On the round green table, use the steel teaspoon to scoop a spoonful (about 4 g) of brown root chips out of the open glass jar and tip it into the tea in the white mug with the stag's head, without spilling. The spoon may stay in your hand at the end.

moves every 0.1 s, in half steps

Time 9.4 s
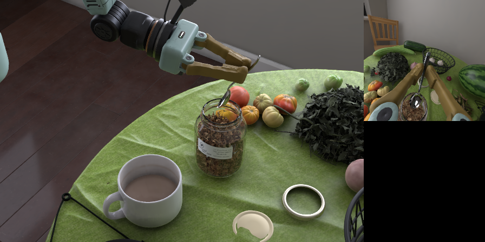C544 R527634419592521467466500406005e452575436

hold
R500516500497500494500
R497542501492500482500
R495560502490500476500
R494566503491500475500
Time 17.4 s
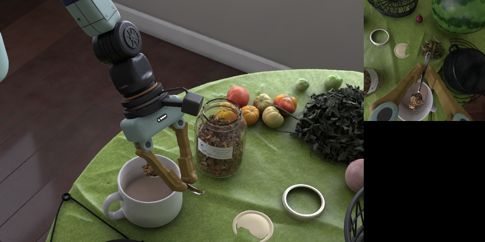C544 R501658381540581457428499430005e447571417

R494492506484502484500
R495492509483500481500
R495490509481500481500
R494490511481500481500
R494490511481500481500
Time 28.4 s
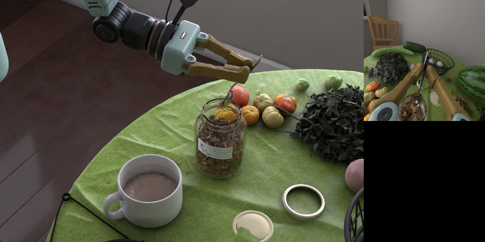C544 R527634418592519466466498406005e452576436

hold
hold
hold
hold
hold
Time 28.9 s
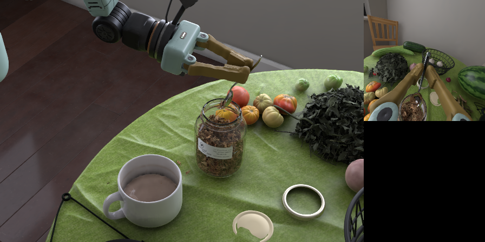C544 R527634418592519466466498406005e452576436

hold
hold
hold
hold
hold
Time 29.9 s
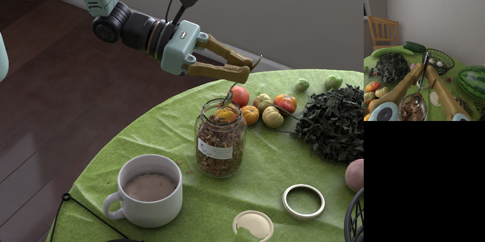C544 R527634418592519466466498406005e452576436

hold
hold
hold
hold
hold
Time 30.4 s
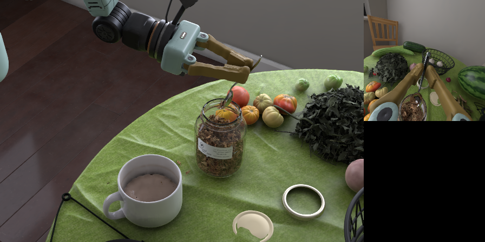C544 R527634418592519466466498406005e452576436

hold
hold
hold
hold
hold
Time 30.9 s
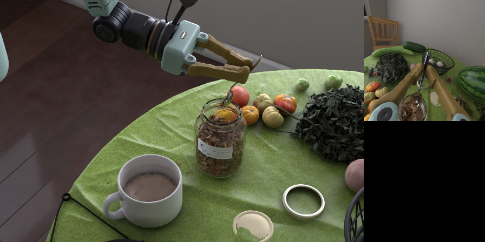C544 R527634418592519466466498406005e452576436

hold
hold
hold
hold
hold
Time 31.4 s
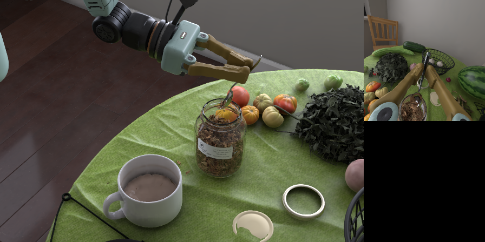C544 R527634418592519466466498406005e452576436

hold
hold
hold
hold
hold
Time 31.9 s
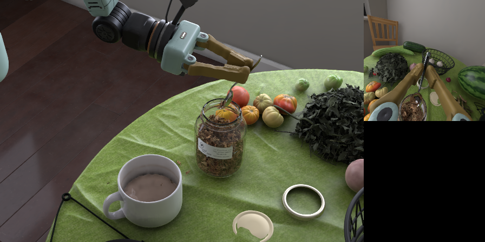C544 R527634418592519466466498406005e452576436

hold
hold
hold
hold
hold
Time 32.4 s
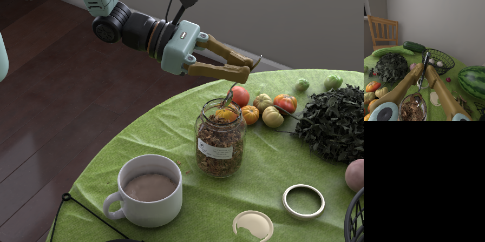C544 R527634418592519466466498406005e452576436

hold
hold
hold
hold
hold
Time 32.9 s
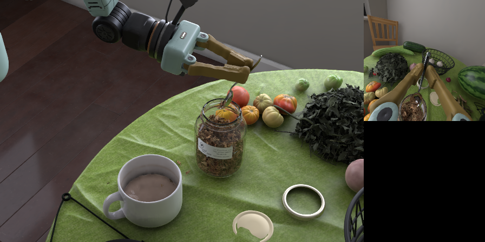C544 R527634418592519466466498406005e452576436

hold
hold
hold
hold
hold
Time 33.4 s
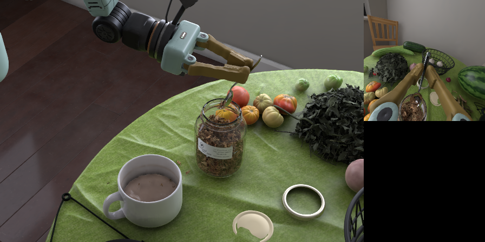C544 R527634418592519466466498406005e452576436

hold
hold
hold
hold
hold
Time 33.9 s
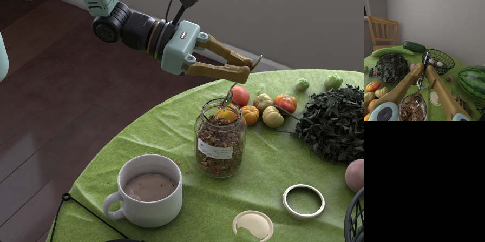C544 R527634418592519466466498406005e452576436

hold
hold
hold
hold
hold
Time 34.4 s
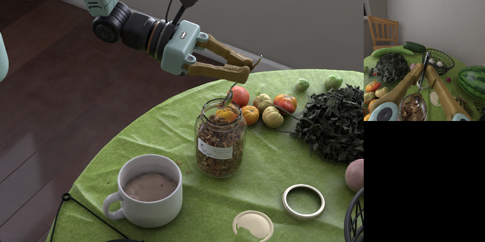C544 R527634418592519466466498406005e452576436

hold
hold
hold
hold
R497530501498500487500
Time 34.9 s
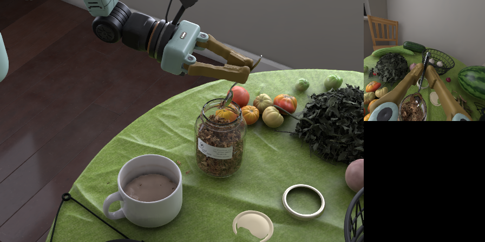C544 R528634418592518466466499406005e452576436

R492560502493500476500
R491572504491500475500
R493564505493500480500
R495552502496500486500
R497540501497500494500
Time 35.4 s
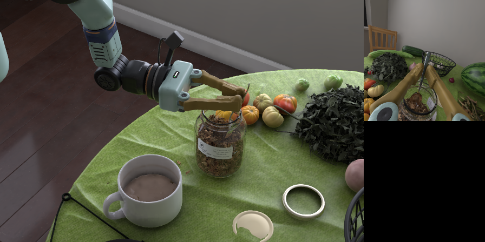C544 R526650419594499465465499406005e457600438

R496528500
R492520502
R489512503503498504500
R491508504504500509500
R494508503506500515500
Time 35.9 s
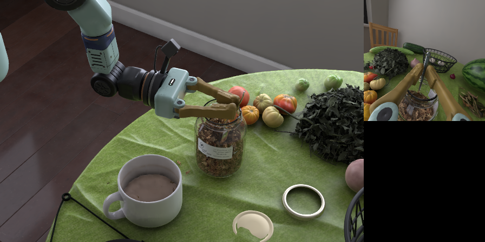C544 R524654420594502466466499406005e457604438

R496508503507500520500
R497506501508500523500
R497506501508500523500
R496508500506500522500
R496508500507500520500
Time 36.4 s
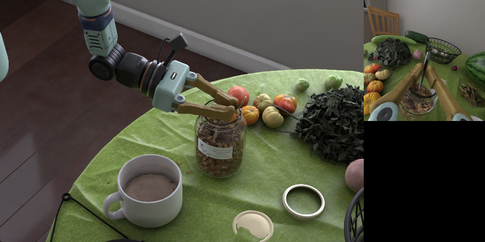C544 R523656420592523467466499406005e457594438

R498506499509500521500
R503504499508500523500
R507498499506500522500
R511492497507500520500
R509488496507500517500
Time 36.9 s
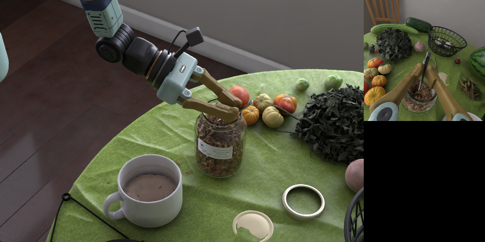C544 R524656419585542469466499406005e455585437

R509486496506500515500
R509488496506500515500
R511490497507500517500
R511494497506500519500
R512498495507500520500
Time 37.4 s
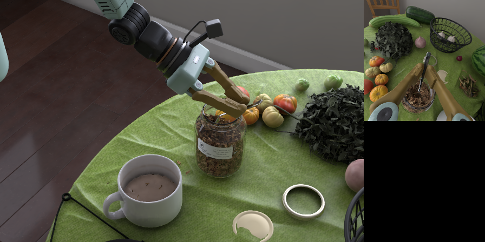C544 R527654419578556472466499406005e453579434

R510502494507500520500
R510504494507500520500
R509506496506500522500
R509504496506500522500
R512500495507502517500
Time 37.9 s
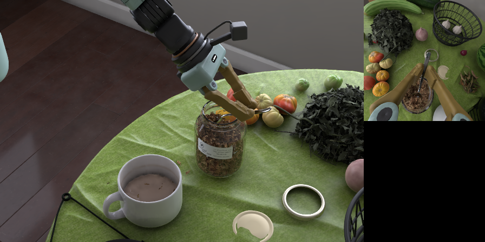C544 R530655417566571475466499406005e453578432

R516496495505500512500
R519494494502500508500
R519492494502500505500
R512494495492504507500
R505492498484510509500
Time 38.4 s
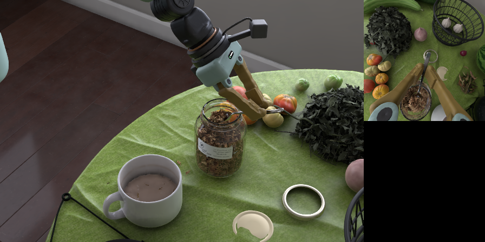C544 R534653416560575473464495407005e455582431

R499494502494504503500
R498496504514492496500
R498496499523486492500
R497496501524486493500
R499496502516490495500
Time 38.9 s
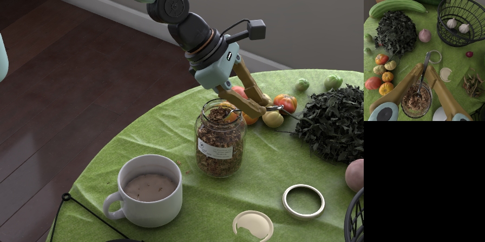C544 R533652416564576486471507405005e454580429

R502494501497500501500
R501494498484510505500
R504490493484512509500
R506490494495506513500
R506494497505502516500
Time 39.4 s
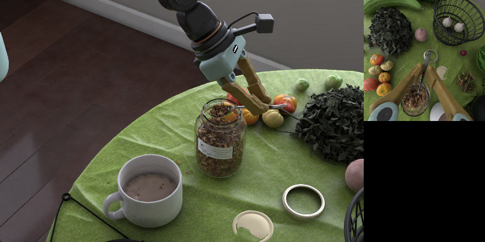C544 R534650415557579478466498406005e454581430

R507492499507500515500
R505488498506498515500
R502482501507498513500
R499486502504500509500
R499494502503500504500
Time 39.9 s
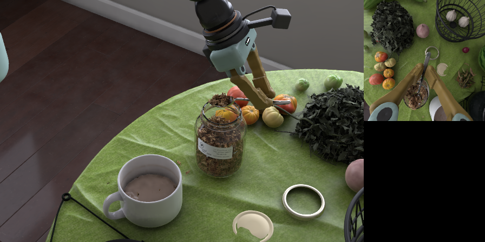C544 R535647415548586482466499406005e456588429

hold
hold
hold
hold
hold
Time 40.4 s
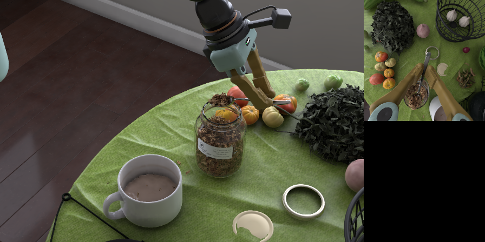C544 R535647415549586483466500406005e456589429

hold
hold
hold
hold
hold
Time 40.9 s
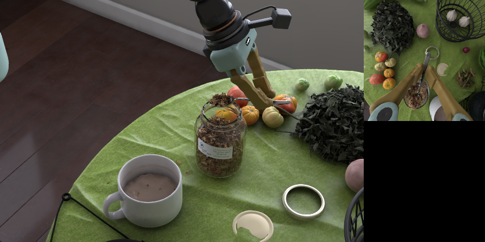C544 R535647415549586483466500406005e456589429

hold
hold
hold
hold
hold
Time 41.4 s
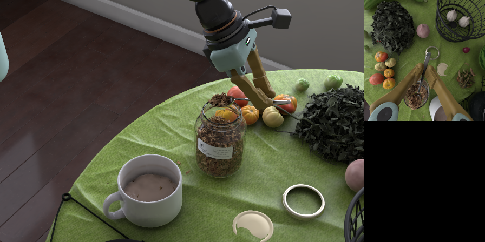C544 R535647415549586483466500406005e456589429

hold
hold
hold
R500500500
hold
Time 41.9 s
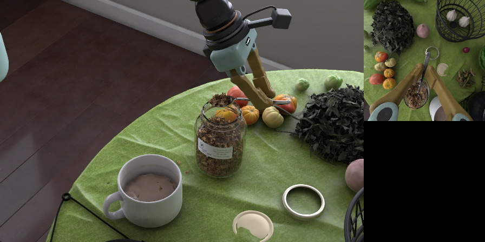C544 R535647415549586483466500406005e456589429

hold
hold
hold
hold
hold
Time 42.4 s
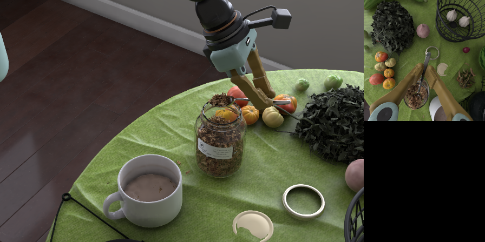C544 R535647415549586483466500406005e456589429

hold
hold
hold
hold
hold
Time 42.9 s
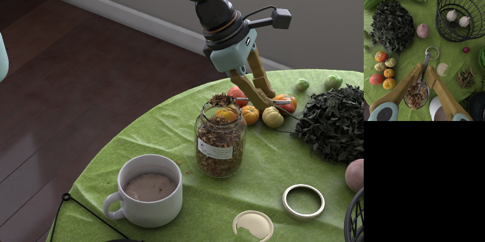C544 R535647415549586483466500406005e456589429

hold
hold
hold
hold
hold
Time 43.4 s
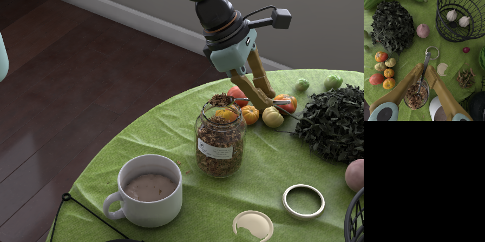C544 R535647415549586483466500406005e456589429

hold
hold
hold
hold
hold
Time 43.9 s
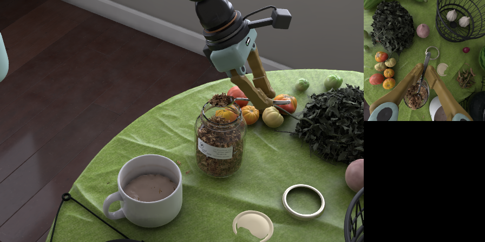C544 R535647415549586483466500406005e456589429

hold
hold
hold
hold
hold
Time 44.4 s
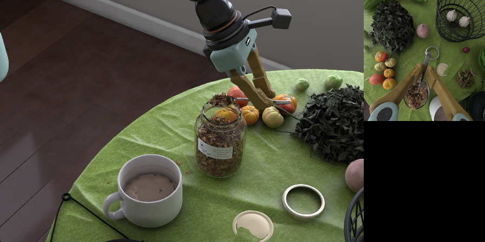C544 R535647415549586483466500406005e456589429

hold
hold
hold
R494500494501502503500
R488500489502502505500
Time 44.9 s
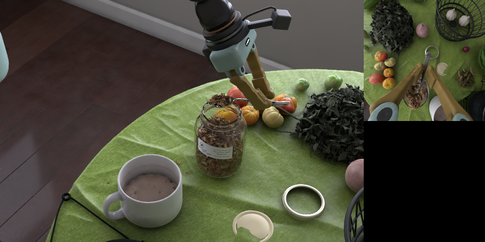C544 R534647415547586483466500406005e456589429

R483500481502504505500
R478502477502508505500
R472500471501512503500
R467500468501514503500
R465500467501514503500
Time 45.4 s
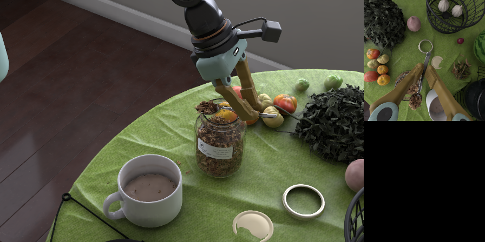C544 R528647408543588480458500409005e454582426

R465502465501514503500
R466504466501514503500
R465506465501514503500
R465508465499514502500
R466512463499516502500
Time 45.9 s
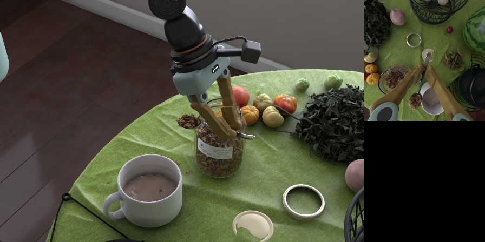C544 R519649399539589475447500415005e451575423

R466514463499516502500
R467516461500514500500
R466520463498514499500
R465522460498516499500
R465524460498516499500
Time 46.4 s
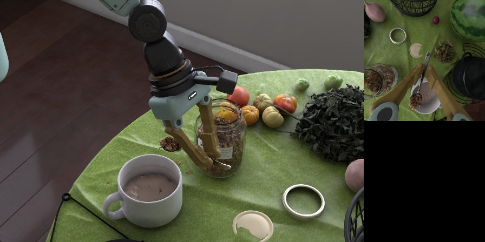C544 R510654389536588470436500424005e449573419

R465524460498514499500
R469520465495514497500
R472516471492512493500
R477508483489508492500
R483502493488504489500
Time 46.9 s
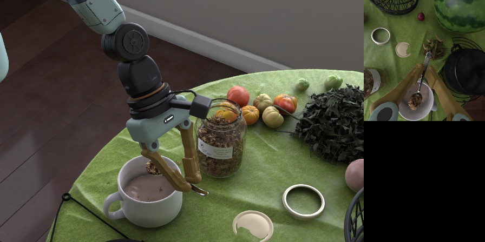C544 R503658381537584461429499430005e447572416

R488498500486502488500
R491496504485502485500
R493492508482502483500
R495490509479500480500
R496488511479500480500
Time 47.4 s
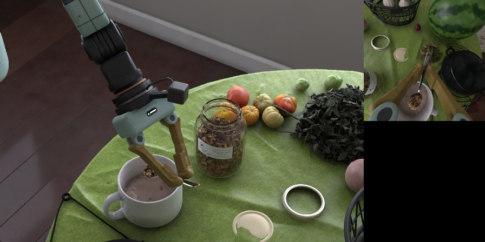C544 R500657382547573449428498431005e448570419

R494490511480500478500
R492490510478500477500
R492490510478500479500
R492490511478500479500
R492490511478500479500
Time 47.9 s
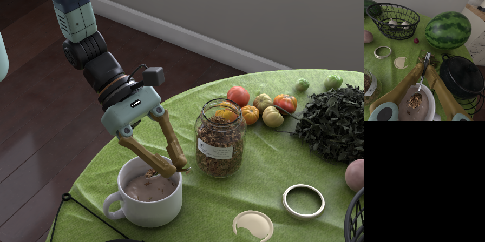C544 R499654385559551438428499431005e451575424

R490488510478500479500
R490490510475504479500
R488490514473508478500
R487492516472510480500
R484492516472510480500
